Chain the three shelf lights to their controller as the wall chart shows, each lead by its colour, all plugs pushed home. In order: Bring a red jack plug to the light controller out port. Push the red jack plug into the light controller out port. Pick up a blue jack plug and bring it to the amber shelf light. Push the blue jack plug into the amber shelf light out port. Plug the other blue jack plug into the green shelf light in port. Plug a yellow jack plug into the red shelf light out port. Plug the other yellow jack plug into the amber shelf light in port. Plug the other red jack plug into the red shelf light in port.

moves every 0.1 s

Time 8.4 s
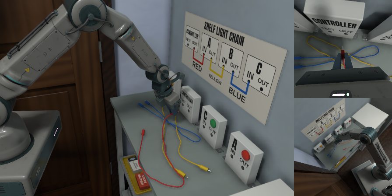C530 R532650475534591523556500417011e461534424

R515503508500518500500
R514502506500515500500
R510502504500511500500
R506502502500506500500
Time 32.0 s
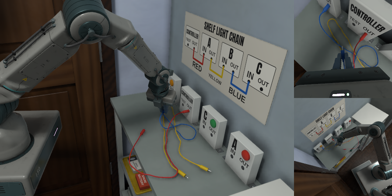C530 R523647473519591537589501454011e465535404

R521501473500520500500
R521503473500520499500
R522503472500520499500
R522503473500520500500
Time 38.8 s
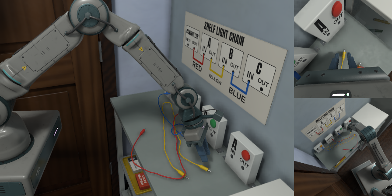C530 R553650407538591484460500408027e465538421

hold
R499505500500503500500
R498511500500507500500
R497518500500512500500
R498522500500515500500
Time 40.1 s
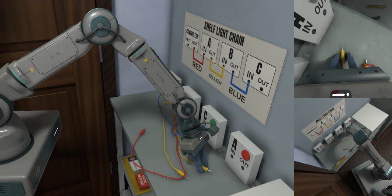C530 R552662407533591476440501420027e469548431

hold
hold
hold
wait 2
R500497500500499500500
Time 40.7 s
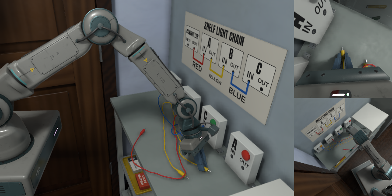C530 R552662407533591476439500420011e469548432

R500494499500497500500
R501488498500492500500
R502483496500487500500
R504480493500483500500
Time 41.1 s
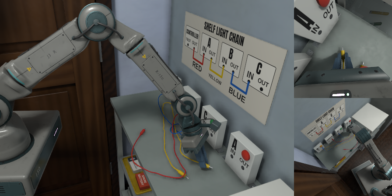C530 R552657406536591480451500413011e468544427

R506482491500481500500
R508484488500479500500
R510486486501479500500
R511489483501479500500
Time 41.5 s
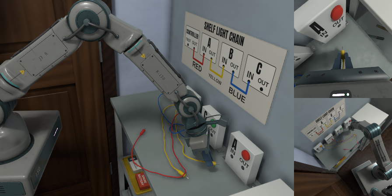C530 R556651401540591491478500402011e467538411

R512493482500480500500
R513497483500480500500
R514500484500479500500
R516503486501479500500
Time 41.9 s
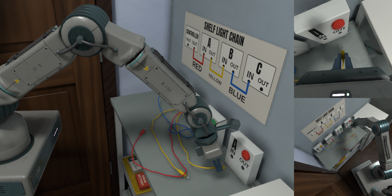C530 R560649395541591501504500400011e468540392

R518504490501480500500
R517505496500482500500
R516504500500484499500
R511502502500489499500
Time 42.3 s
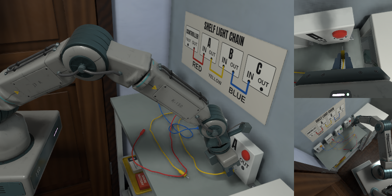C530 R567651393539591512529500404011e471549380

R507501501500494500500
hold
hold
R500500500
hold
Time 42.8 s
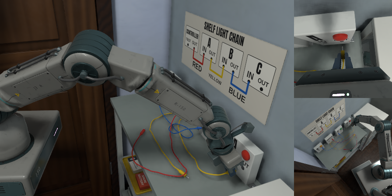C530 R569651393538591514534500406011e472551378

hold
hold
R502500501
R505499503e502505498
R507499503e503506499
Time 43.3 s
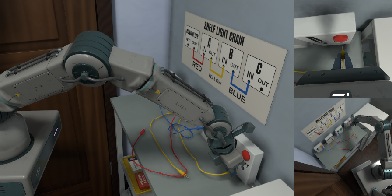C530 R570651393538591514534500406011e472552378

R507499502
R506500502
R506500503500500499500
R507499503
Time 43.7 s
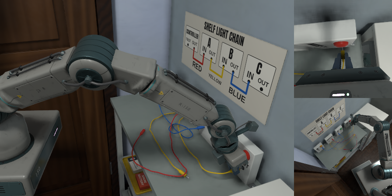C530 R573651394538591514534500406011e474554379

R508499503500500499500
R510498504501500499500
R512498505501500497500
R515497505
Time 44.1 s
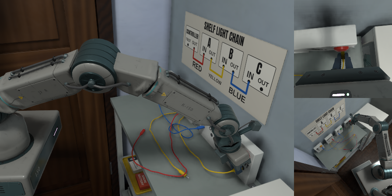C530 R575651395538591515534501406011e475557380

R517496506501500496500
R519496508
R520495508502500494500
R518495508
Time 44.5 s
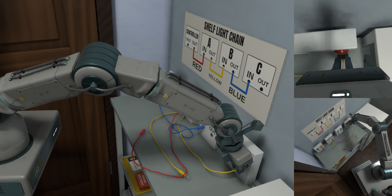C530 R576651395537592515535501406011e476559380

hold
hold
R517495507
R513497506501500495500
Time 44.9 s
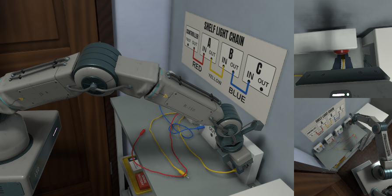C530 R576651395537592515535501406011e476559380

R507498504500500496500
R503499502500500497500
R500500501500500499500
R499500500
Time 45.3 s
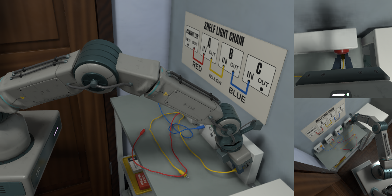C530 R576651395538591514534500406011e476557381

hold
hold
R499500501
R499500500
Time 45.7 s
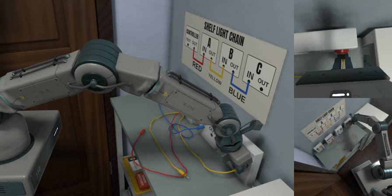C530 R576651395538591514535500406011e476557380

hold
hold
R499500500500500500515
hold
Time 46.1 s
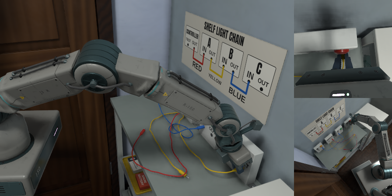C530 R576651395539591514534500406011e475557380

R499500500
hold
hold
R500499501
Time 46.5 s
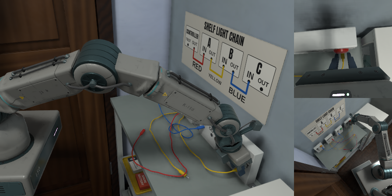C530 R576651395538591514534500406026e475557380

hold
hold
R499498500
R496495499
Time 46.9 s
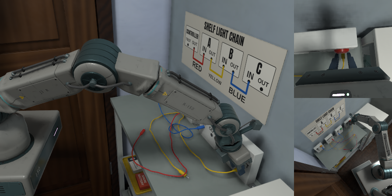C530 R576651395538591514534500406026e475557380

R491490498500503500500
R484486497500508500500
R477485499500513500500
R472487501500517500500
